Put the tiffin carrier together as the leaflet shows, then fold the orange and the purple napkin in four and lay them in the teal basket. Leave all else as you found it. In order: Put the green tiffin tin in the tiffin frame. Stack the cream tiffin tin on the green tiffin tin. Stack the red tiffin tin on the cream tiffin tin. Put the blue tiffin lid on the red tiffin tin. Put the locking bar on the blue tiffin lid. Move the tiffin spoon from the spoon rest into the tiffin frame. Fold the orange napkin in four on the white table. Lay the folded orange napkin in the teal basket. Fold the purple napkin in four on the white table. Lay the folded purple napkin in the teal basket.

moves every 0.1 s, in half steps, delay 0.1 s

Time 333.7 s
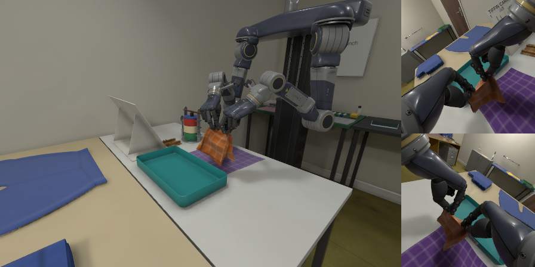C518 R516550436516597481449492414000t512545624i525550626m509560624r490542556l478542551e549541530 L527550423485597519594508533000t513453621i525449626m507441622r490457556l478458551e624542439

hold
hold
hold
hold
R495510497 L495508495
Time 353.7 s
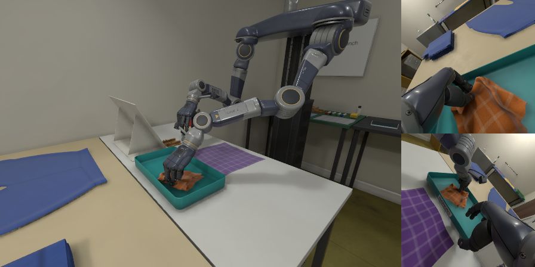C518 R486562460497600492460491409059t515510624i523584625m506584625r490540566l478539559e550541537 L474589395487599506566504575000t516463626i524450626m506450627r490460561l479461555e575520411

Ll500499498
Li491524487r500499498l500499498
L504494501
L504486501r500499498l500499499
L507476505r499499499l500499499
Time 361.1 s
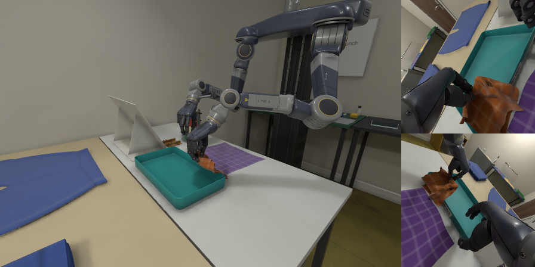C518 R487562460497600492460491409059t515510624i523584625m506584625r490540566l478539559e550541537 L497570404503599490599499515000t516463626i525451625m506450627r490457556l478458551e599527399

L479510483
L477510481
L477512481502500502500
L479514483
L479516483502500502500
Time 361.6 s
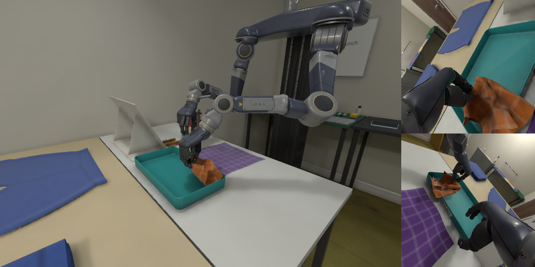C518 R486562460497600492460491409059t515510624i523584625m506584625r490540566l478539559e550541537 L490574399502600492599499515000t516463626i525451625m506450627r490457556l478458551e594524398

L480518485
L482520484502500500500
L482520484504500499500
L482520484504500499500
L484520484504500499500
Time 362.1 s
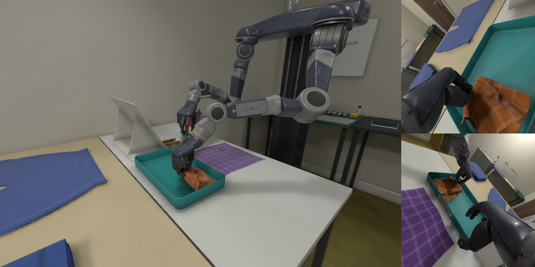C518 R486562460497600492460491409059t515510624i523584625m506584625r490540566l478539559e550541537 L484580394503600495599498515000t516463626i525451625m506450627r490457556l478458551e588521398

L486520488504500499500
L486520488506500499500
L488520488506500497500
L488518490504500497500
L491512493
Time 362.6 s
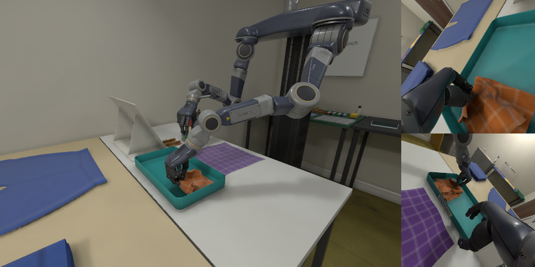C518 R486562460497600492460491409059t515510624i523584625m506584625r490540566l478539559e550541537 L480586391505600499599495514000t516463626i525451625m506450627r490457556l478458551e581517400

L497506496502498500500
L500502498
hold
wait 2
L504498501t505456475i492520490m497521486r500500501l500500501
Lt502476488i497505496m499506493r500501502l501501504
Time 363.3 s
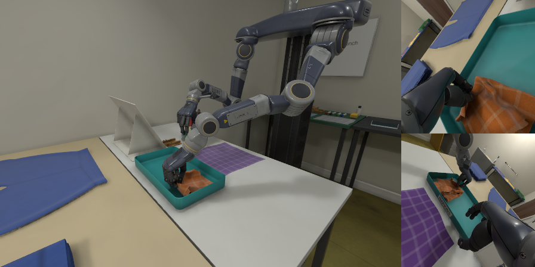C518 R486562460497600492460491409059t515510624i523584625m506584625r490540566l478539559e550541537 L479587390505600501599495515000t516463626i525451625m506450627r490457556l478458551e577515401

Lt499502498i500489500m500488498r500501505l501502506
Lt499512499i499483500m500482499r500502505l501502506
Lt499516500i500482499m500483500l500501502
Lt499511501i499490500m500491501r500500502l500500502
Lt500503500i500497500m500498500r500500502l500500502
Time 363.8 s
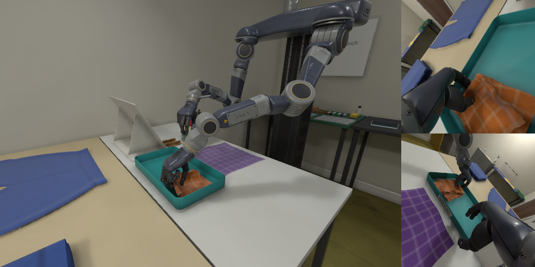C518 R486562460497600492460491409059t515510624i523584625m506584625r490540566l478539559e550541537 L479587390505600501599495515023t515472624i524434625m506433625r490459562l479460557e577515401

Lm500501500r500500502l501501502
Li500501500r500500502l500500501
L502496502r500500502l500500501
L502490502
L504482501r500501501
L507474503500502500500
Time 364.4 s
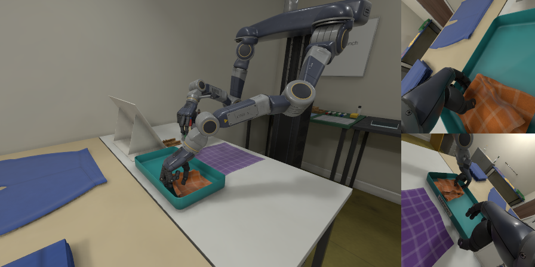C518 R486562460497600492460491409059t515510624i523584625m506584625r490540566l478539559e550541537 L479587390505600501599495515028t515475624i524431625m506431625r490459565l478461560e578515401

L509466507500506502500
L514462510501512504500e523502480
L522464515501520504500e529504480
L527472520499526504500e532510485
L525480523501532506500
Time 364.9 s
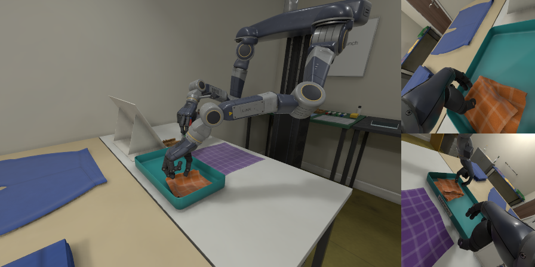C518 R486562460497600492460491409059t515510624i523584625m506584625r490540566l478539559e550541537 L482578392503600500600497506028t515475624i524431625m506431625r490460566l478461560e584517397

L524488525501534504500
L520492523500534502500
L518500524502536500500
L516502524502536500500
L516502524500534500500
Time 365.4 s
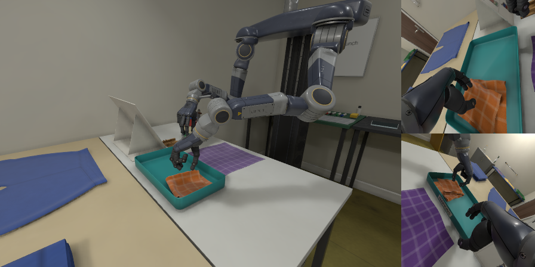C518 R487562460497600492460491409059t515510624i523584625m506584625r490540566l478539559e550541537 L487575398500600500597500474028t515475624i524431625m506431625r490460566l478461560e589519395

L518502524500534500500
L518500524500534500500
L516500524500534500500
L516502524500534500500
L515502522500532500500
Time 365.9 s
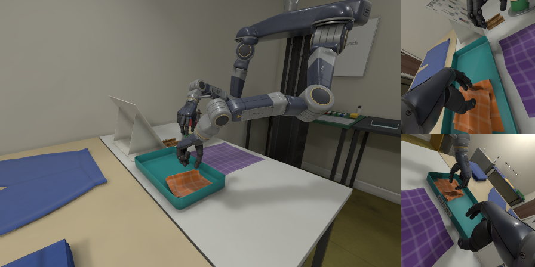C518 R486562460497600492460491409059t515510624i523584625m506584625r490540566l478539559e550541537 L491576405500600500583500444028t515475624i524431625m506431625r490460566l478461560e588518396

L513502518500526500500
L510500513500518500500
L507498507500510500500e491490495
hold
hold
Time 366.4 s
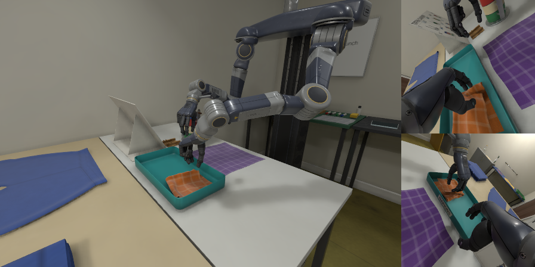C518 R486562460497600492460491409059t515510624i523584625m506584625r490540566l478539559e550541537 L494577409500600500569500428028t515475624i524431625m506431625r490460566l478461560e586517396

hold
hold
L502504500500502500500t500498500i500501500m500501500
L500512500500506500500t501491498i499504499m500504499r500500498l501500498
L498520500500508500500t500497500i500501500m500502500r499500500l501500500
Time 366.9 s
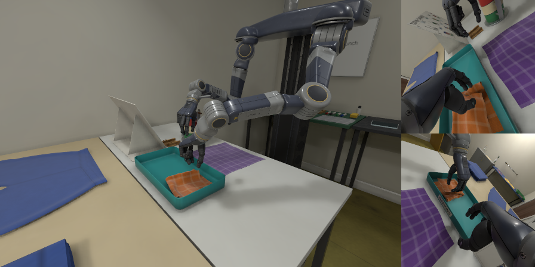C518 R487562460497600492460491409059t515510624i523584625m506584625r490540566l478539559e550541537 L494578409500600500568500427026t515474624i524432625m506432625r490460566l478461560e585517396

L496526499500510500500t500491498i500505499m500505499r500500498l500500498
L497528496500510500500t499504502i500499501m500498501r500500501l500500501
L500526500500506500500
L500524500t500506501
L502520502500502500500m500499500
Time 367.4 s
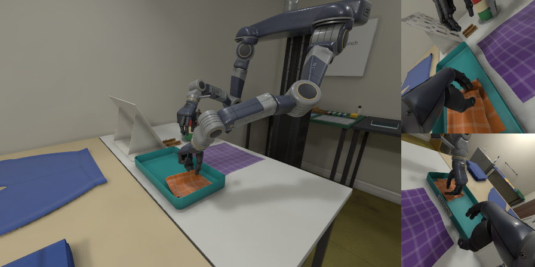C518 R486562460497600492460491409059t515510624i523584625m506584625r490540566l478539559e550541537 L493585408500600500563500422024t515472625i523433626m506433625r490460566l479461560e580515399

L502512502
L502506500
L502502500
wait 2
Lt500496500i500505500m500504500
Lt500495500i500506500m500505500
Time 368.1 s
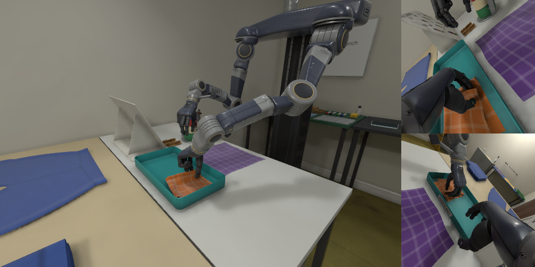C518 R486562460497600492460491409059t515510624i523584625m506584625r490540566l478539559e550541537 L493588408500600500562500422026t515473624i523433626m506432625r490460566l479461560e578515400

Li500506500m500505500
Lt500496500i500506500m500505500
Lt500496500i500506500m500505500
Lt500496500i500507500m500505500
Lt500496500i500507499m500505500
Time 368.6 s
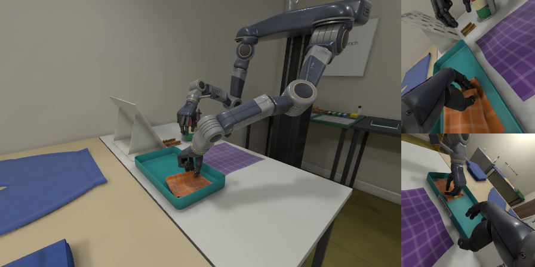C518 R486562460497600492460491409059t515510624i523584625m506584625r490540566l478539559e550541537 L493588408500600500562500422010t515467624i523442626m506440625r490460566l479461560e578515400

Lt500496500i500507499m500505500
Lt500496500i500506499m500505500
Lt500496500m500506500
Lt500495500m500506500
Lt500493499m500506499
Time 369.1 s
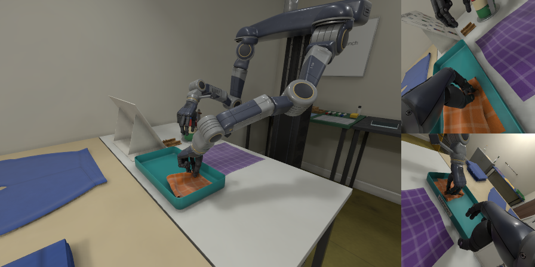C518 R486562460497600492460491409059t515510624i523584625m506584625r490540566l478539559e550541537 L493588408500600500562500422000t515463625i524450626m506448626r490460566l479461560e578515400

Lt500492499
Lt501480492i497509496m499510494r500500499l500500499
Lt504464482i494517492m497518489r500500497l500500497
Lt506453470i491524487m496524483l501500497
Lt506454471r500500497
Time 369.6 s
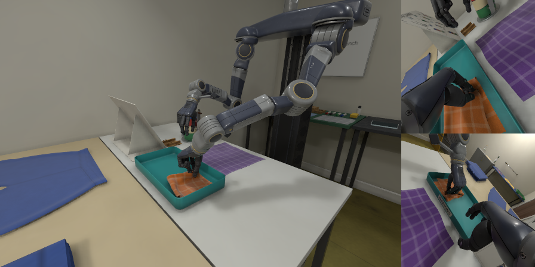C518 R486562460497600492460491409059t515510624i523584625m506584625r490540566l478539559e550541537 L493588408500600500562500422000t516461625i524451625m508450627r490460564l478461558e578515400

Lr500500497l501499498
Lm497521485l501500498
Lr500500497l500500498
Ll500500498
Lt506455472r500499497l500500498
L503496504500498500500l500499498
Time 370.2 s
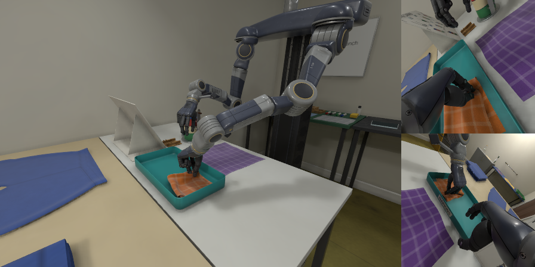C518 R486562460497600492460491409059t515510624i523584625m506584625r490540566l478539559e550541537 L493588408500600500562500422000t516460625i525451625m506452625r490460559l479460554e578515400

L503492504500496500500l500499498
L501488506500492500500m497522485r500499499
L497486510500488500500l500499499
L494488515500482502500r499499499
L493494519500478502500r499499499
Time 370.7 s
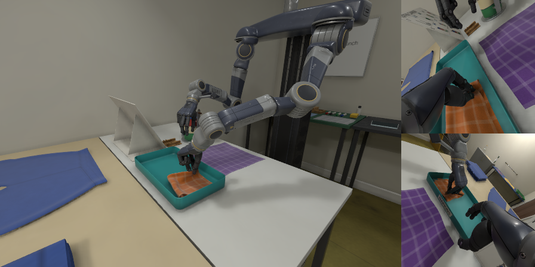C518 R486562460497600492460491409059t515510624i523584625m506584625r490540566l478539559e550541537 L492586410500600500568500427000t516459625i525451625m506453625r490458557l478459551e580516400

L493498519500478500500r500499499
L494500517500480500500r500499499
L496502513500486500500
L497500508498490500500
L499498506
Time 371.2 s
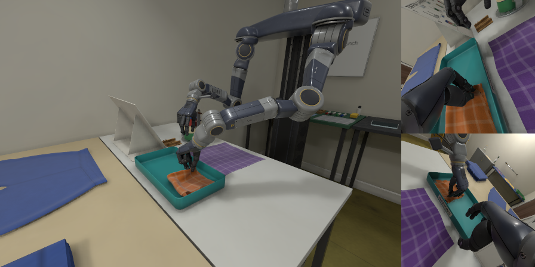C518 R486562460497600492460491409059t515510624i523584625m506584625r490540566l478539559e550541537 L490586414500600500580500439000t516459625i525451625m506453625r490457556l478458551e584520400

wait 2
Lt505456473i491523488m497521486
Lt503471485i495511495m499508493r500501502l500501501
Lt500504499i500487501m501483500r500502506l500501503
Lt499529500i501469500m500471500r500503506l501503506
Lt498534500i501472499m500467500r500501507l501502507
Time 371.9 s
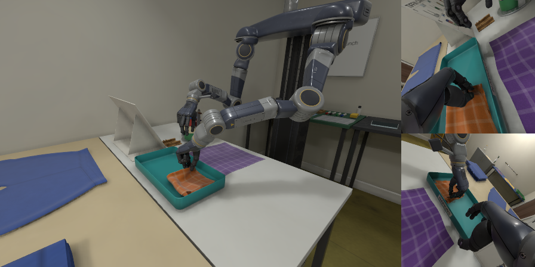C518 R486562460497600492460491409059t515510624i523584625m506584625r490540566l478539559e550541537 L490586414500600500580500441001t516459623i524443626m506444625r490459560l478460553e584520400

Lt499526500i499478499m500478500
Lt500509499i499492499m500491500r500499503
Lt500501500
Lr500500501
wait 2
Re503502492
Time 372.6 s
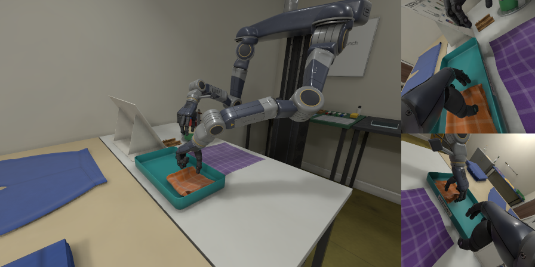C518 R486562460497600492460491409059t515510624i523584625m506584625r490540566l478539559e550541537 L490586414500600500580500441058t515490624i524417625m506416625r490460566l479461559e584520400

Re508504485
Re510504482
hold
Re508502485 L502498500
hold
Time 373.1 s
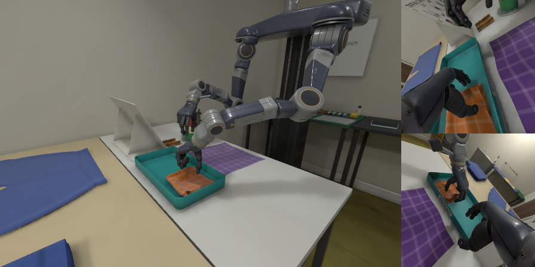C518 R487562460497600492460491409059t515510624i523584625m506584625r490540566l478539559e552542533 L490586414500600500580500441058t515490624i524417625m506416625r490460566l479461559e584520400

R508500501500498500500e508502487
R515502506500494500500
R531504508502486500500 L502494502
R550506513502478500500 L502488502
R567508517502470500500 L502480502e501490490
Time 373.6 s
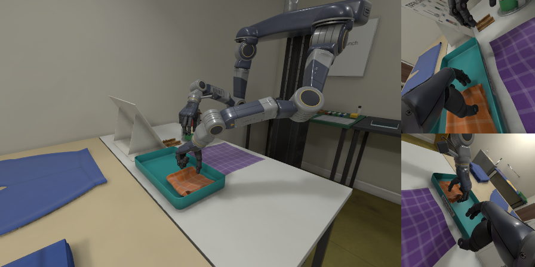C518 R490562461497600492465492407059t515510624i523584625m506584625r490540566l478539559e556542531 L490586414500600500580500441058t515490624i524417625m506416625r490460566l479461559e585520400

R576510519502466500500 L504468499
R580512519504466499500 L505460503
R580512519504464499500 L508458513500504500500
R580514519504464499500 L514458526500508500500
R580518519504464499500 L520458544498512502500
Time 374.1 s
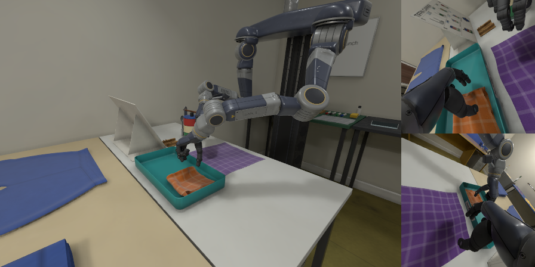C518 R510566466499600494496494400059t515510624i523584625m506584625r490540566l478539559e570542531 L490577415500600500580500440058t515490624i524417625m506416625r490460566l479461559e586519397

R581522519504464499500 L527466559496516503500
R581528519504464499500 L532478566496520503500
R580532521504464499500 L533498572497522505500e513512506
R580532521502464500500 L533518572497520505500
R578532519502466502500 L530534566496518503500
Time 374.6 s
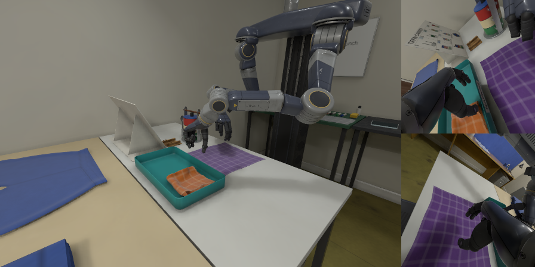C518 R532573471500600498530497405059t515510624i523584625m506584625r490540566l478539559e585539533 L497570431496600497569500428058t515490624i524417625m506416625r490460566l479461559e590521397

R575530517504466501500 L527542559496518503500
R563524515504472499500 L523538549498514502500
R544518512502480500500 L517526534500510502500
R527512506500488500500 L511516519500506502500
Re508498497 L505508509
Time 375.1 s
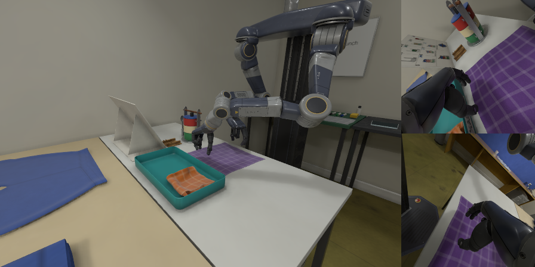C518 R550580475500600500555500417059t515510624i523584625m506584625r490540566l478539559e595535537 L504580445493600495558500418058t515490624i524417625m506416625r490460566l479461559e593526402

hold
hold
R502498502
hold
R502500502
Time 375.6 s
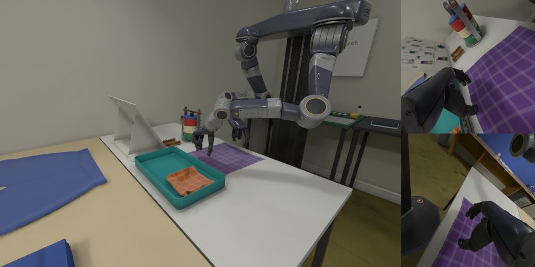C518 R551581475500600500557500418059t515510624i523584625m506584625r490540566l478539559e596535536 L504581446493600495557500418058t515490624i524417625m506416625r490460566l479461559e594527403

R500506500 L502506500
R500516500 L502514500
R500528502500498500500 L502526502
R500536502 L502536502
R498536500 L502538502
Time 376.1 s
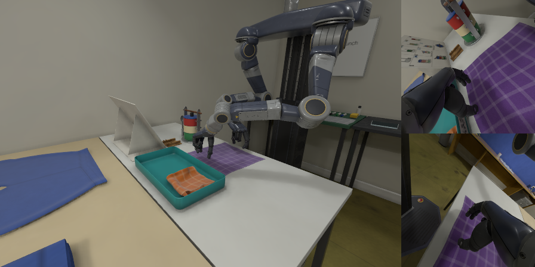C518 R551585475500600500558500418059t515510624i523584625m506584625r490540566l478539559e596535536 L504585446493600495557500418058t515490624i524417625m506416625r490460566l479461559e594527404

R498532502 L502532502
R500522502 L502522500
R502512500 L502512500
R502506500 L502504502500498500500
hold
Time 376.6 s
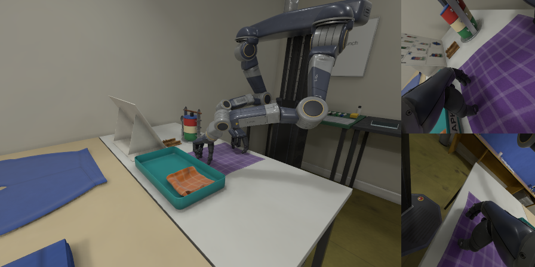C518 R551591475500600500558500418059t515509624i523583625m506583625r490540566l478539559e595535536 L504591446493600496557501418058t515490624i524417625m506416625r490460566l479461559e594529406

Rm500500501 Li500500501
Rt500501501i501500501
Rt500504501i501496501m500497501 L502504500t500496500i500504500m500503500
Rt500506500i500495500m500495500 Lt500495500i500505500m500505500
Rt500504500m500495500 Lt500495500m500505500
Rt500504500i500495500m500495500 Lt500496500i500505500m500505500
R502504502t500504500i500495500m500495500 L502506500t500496500i500505500m500505500
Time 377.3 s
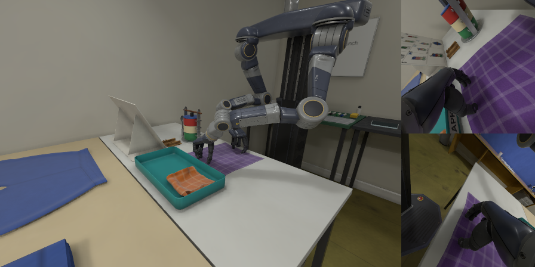C518 R551591475500600500558500418052t515512625i524579625m507579625r490540566l478539559e595535536 L504591446492600496558501418051t515486624i524420625m506421625r490460566l479461559e594529406

Rt500505500i500495500m500495500 Lt500496500i500505500m500505500
Ri500495500m500495500 Lt500496500i500505500m500505500
Rt500505500i500495500m500495500 L504508497t500496500i500505500m500505500
R502506502t500505500i500495500m500495500 Lt500496500i500505500m500505500
Rt500506500i500495500m500495500 L504508499t500495500i500505500m500505500
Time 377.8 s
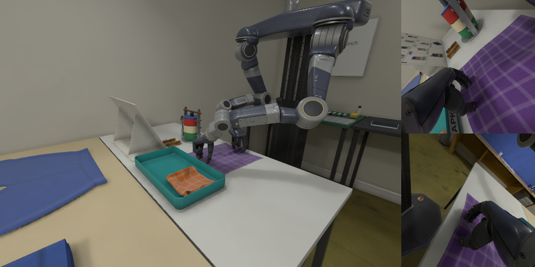C518 R551591475500600500558500418042t515515625i524573625m507571625r490540566l478539559e595535536 L504591446492600496558501418041t515482625i524423625m506429625r490460566l479461559e594529406

Ri500495500m500495500 Lt500495500i500505500m500505500
Rt500506500i500495500m500495500 Lt500495500i500505500m500505500
R500504502t500506500i500495500m500495500 L504506499t500494500i500505500m500505500
Rt500507500i500495500m500495500 Lt500494500i500505500m500505500
R502506502t501507500i500495500m500495500 Lt501494500i500505500m500505500
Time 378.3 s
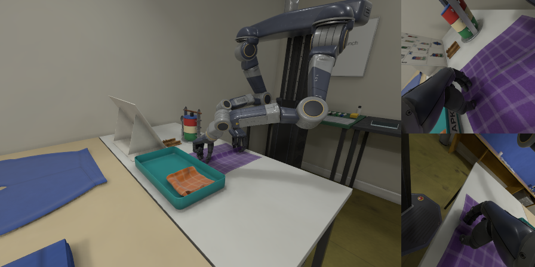C518 R551591475500600500558500418029t514520625i524565625m507563625r490540566l478539559e595535536 L504591446493600496558501418029t514477625i524429626m506437625r490460566l479461559e594529406

Rt501507500i500495500m500495500 L502508500t501494500i500505500m500505500
Rt501508500i500495500m500495500 Lt501493500i500505500m500506500
Rt500508499i500495500m500495500 Li500505500m500506500
Rt500508499i500495500m500495500 L504506499t500492499i500506500m500506500
Rt500507500i500495500m500495500 Lt500491499i500506500m500506500
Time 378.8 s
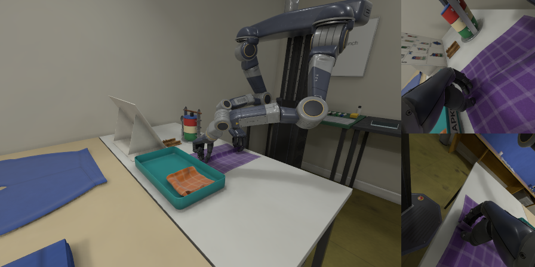C518 R551591475500600500558500418013t515529625i524557626m507555625r490540566l478539559e595535536 L504591446493600495558500419016t515472625i524436626m506445626r490460566l479461559e594529406

R500504502t501505500i500495500m500495500 L502506502t500492499i500506500m500506500
Rt501505500i500495500m500495500 Lt500494500i500506500
R502506502t500506500i500495499m500496500 L504508499t500493499i500506499
Rt500507500i500496499 Lt500498499i500507499
Rt502517494i498492497m499491496r500500499l501500499 Li500507500m500503499
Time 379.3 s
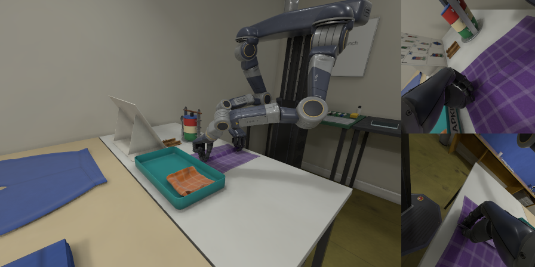C518 R551591475500600500558500418000t515535625i524550626m507549626r490540566l478539559e595535536 L504591446493600496558501418003t515465626i524443626m507451627r490460566l479461559e594529406

Rt504535484i494483492m497483490r500500497l501500497 Li500505500
Rt507548471i491476487m495477484 Li499506499
Rm495477484r500500497l501500497 Lt501482494i498507497m498508495r500500499l500499499
Rr500500497 L504508499t504466485i495514493m497516490r500500497l501499498
Rl500500498 Lt507454473i494520488m497522484l501500497
